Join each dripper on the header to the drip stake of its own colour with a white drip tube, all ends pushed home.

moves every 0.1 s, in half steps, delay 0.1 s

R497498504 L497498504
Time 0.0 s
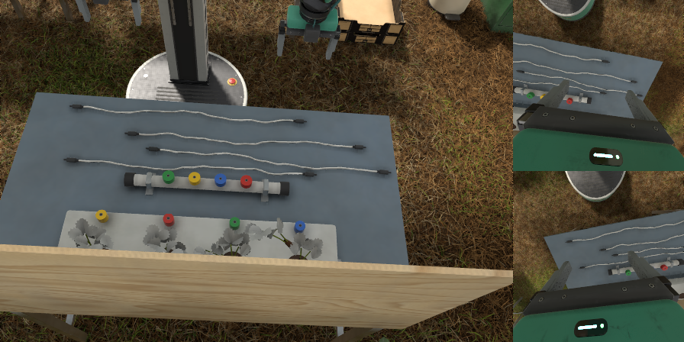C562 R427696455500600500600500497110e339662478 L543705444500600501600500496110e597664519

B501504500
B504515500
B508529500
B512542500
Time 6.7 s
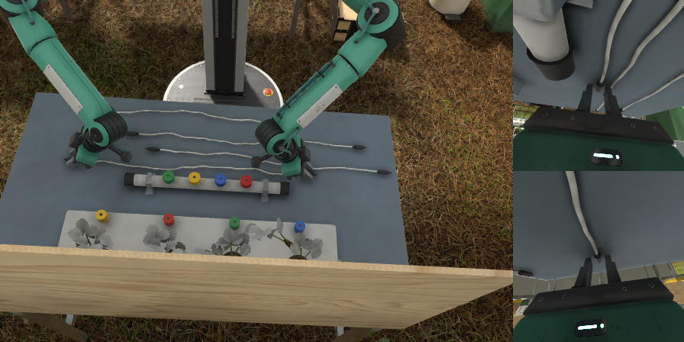C562 R389776404436577503496500400025e369698468 L557777398557582498504500600022e588685453

Re508500494
hold
R501498502500500500475 L501500502500502500478
hold
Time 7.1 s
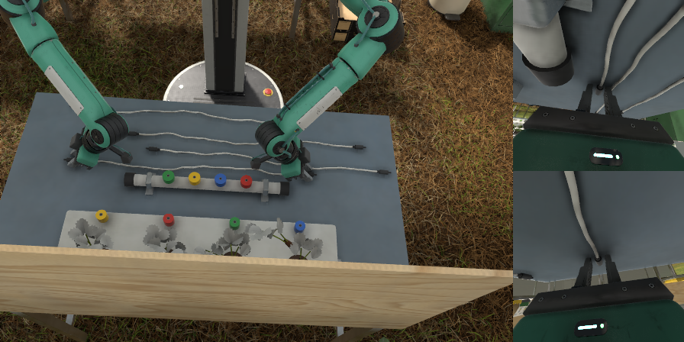C562 R389777404436577503496500400025e370698468 L557778398557582498504500600022e588687453

hold
hold
hold
hold
R507486501496502497500 L500484500497498504500
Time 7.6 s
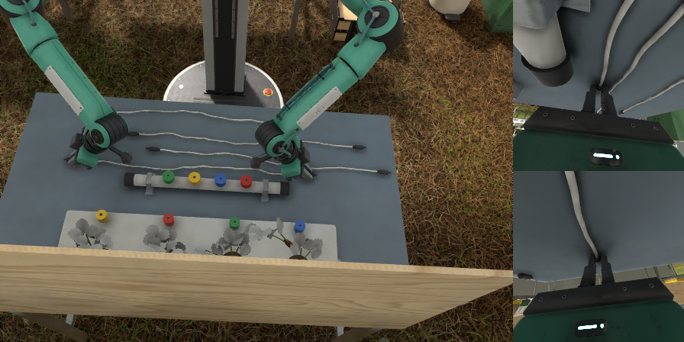C562 R389778404436577503496500400011e370698468 L557778398557582497505500600011e588687453

R516468501494504492500 L499464498494494507500
R528444502490508483500 L497434495490490516500
R542428504487512477500 L498414492488486521500
R555430505485516474500 L496416486485484525500e539466521
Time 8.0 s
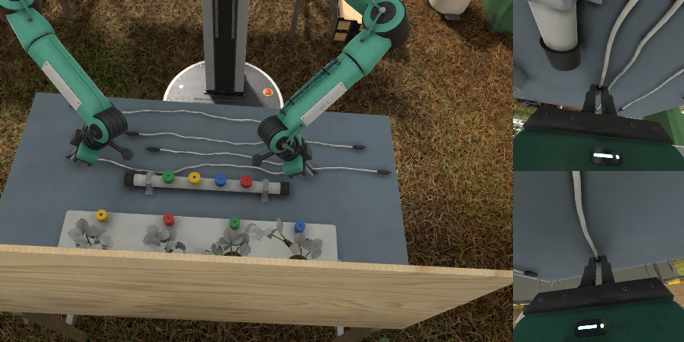C562 R392772403441581501493496400010e368695469 L557772397552585496501504600011e592684455

R566444504485516472500 L496434482484482527500e534476520
R574462502484516470500 L496448478482482528500e534482521
R580472502484516470500 L496456478483482530500
R580478502485516472500 L496460478482482528500
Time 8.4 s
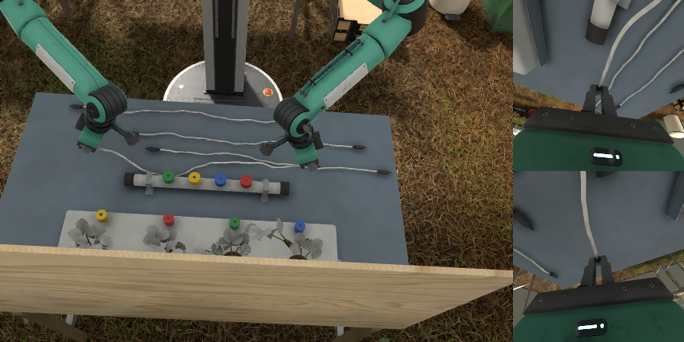C562 R405760404458591497480487403010e365691471 L556757393536593492486514598011e601677460

R583480503485516472500 L496464478482482528500
R583482503484516470500 L495468476481482529500
R585482502484514470500 L497468475481482531500
R583482503484514470500 L497470475483482530500
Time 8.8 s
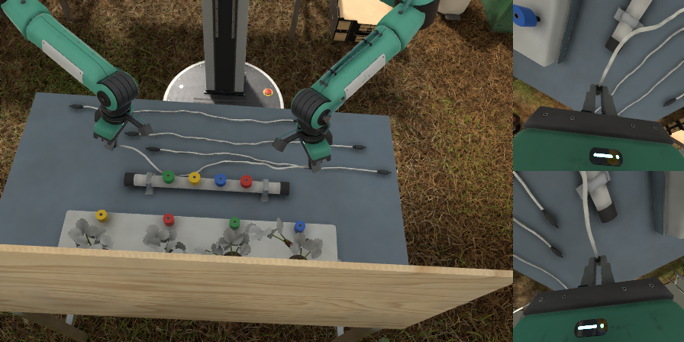C562 R422756404477597489466482408010e366693471 L554750388517597483470521593011e609677464

R583482503482516471500 L497470475482482528500
R582482501482516471500 L495472476482482528500
R582480501484516470500e515508490 L494470474482482528500e518502516
R582478501485514472500 L496470473482482528500e518504516
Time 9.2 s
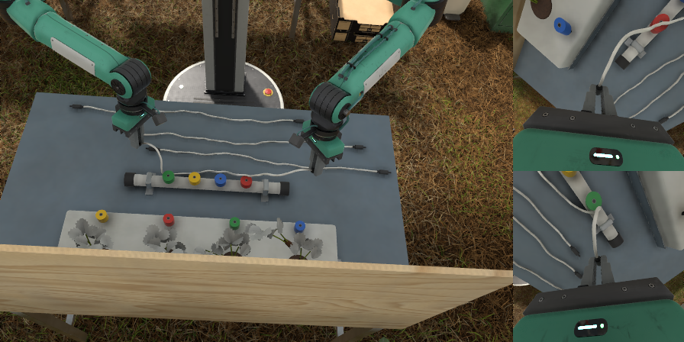C562 R440752403495597478452479415010e367695470 L553744382499596472453524585011e615679469

R578480501485514472500 L497470475482484526500
R561484502487512477500 L498478481486488522500
R541488503490508485500 L497484488492492515500
R529490502493504490500 L489488492494494510500e502528499
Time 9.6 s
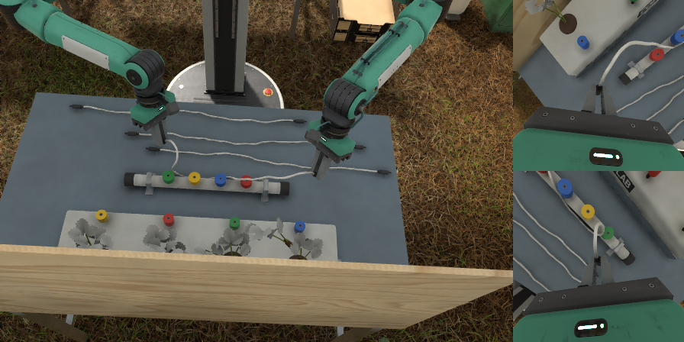C562 R456749403511594468439481423010e370697468 L553739377485591461439523576011e619680472

R528492502495504489500e507508497 L479490492494498510500e497580495
R529492502495506489500 L489490492492494511500e497624499
R540488501490508485500 L509488487491488513500e493642508
R560484500487512477500 L511482481486484522500e477648508
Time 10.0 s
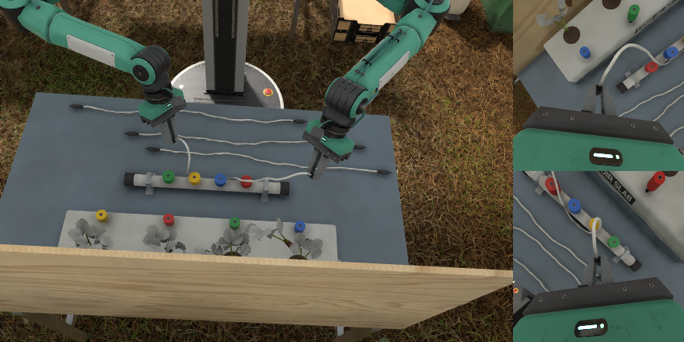C562 R462747403517591463435482426010e372699467 L550736374479587456435521573011e620694472

R573480501485514472500 L503478474483482526500e456646505
R575486500485516472500 L498482472482480528500e442636503
R570494493483516473500 L495488471482480528500e433622503
R566504489482514471500 L494494469482480528500e427608506
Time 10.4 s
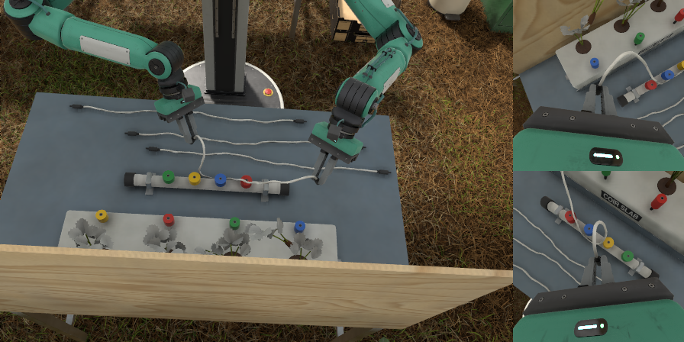C562 R476744402528583452425487435010e376704465 L551732369470578445423515562011e613723474

R554518483484514470500 L492508469482482526500e426594506
R538536478485514472500 L486528467483482526500e428584512
R522544476487512477500 L484538470486484522500e440568513
R513536481490508485500 L485534478490490516500e450550511
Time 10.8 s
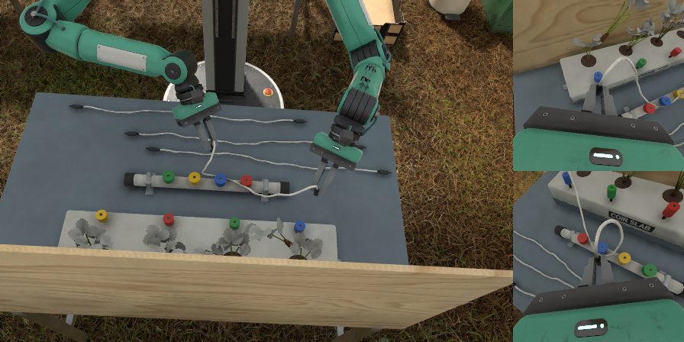C562 R488748398538570439417496445010e381714465 L550735362464564432413505550011e599744477

R506520490494504492500 L492520488493494508500e463534506
R501506497496502497500
L497498504
R499498503
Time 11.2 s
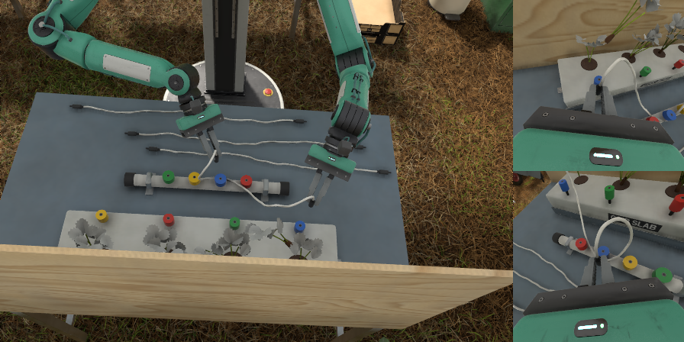C562 R490754395540564434415500448010e382721466 L548740359463557427411500545011e592751479

hold
hold
L498498501
R496498502 L496498502
hold
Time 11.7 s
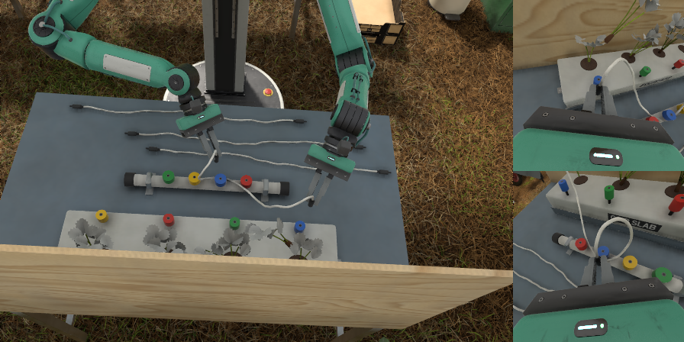C562 R490754395540564434415500448010e382721466 L548740359463557427411500545011e592751479

hold
hold
R502500495 L496498495498500501500e483502492
R505500487 L491498486e470504488
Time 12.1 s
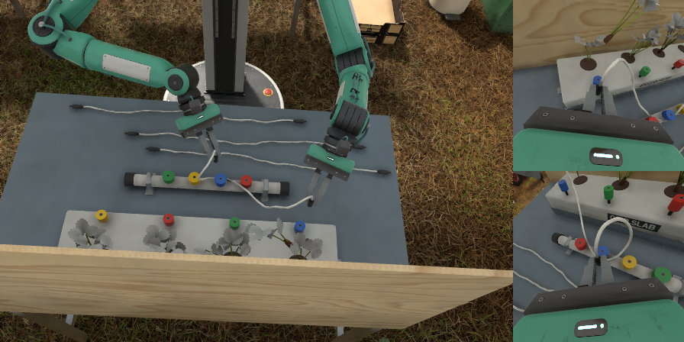C562 R490754395540564434415500448010e382721466 L548740359463557427411500545011e592751479

R510500473 L485500472498500501500e452502478
R512500464497500499500 L480500463496500502500e441500473
R513502467 L480500463e437500474
R509504476 L484502470e443500478
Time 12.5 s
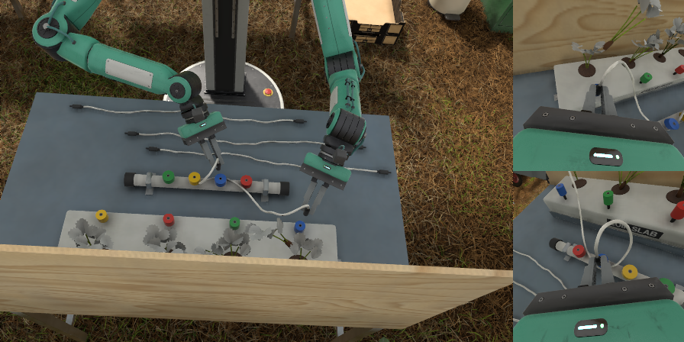C562 R492754389540563434415500448010e385721465 L545740352462556426411500545011e583752475

R505506487 L488506484498498501500e456504486
R502510495 L495510494e469506495
R500514500 L497514499e476508500
R501516502 L498516501e476506500
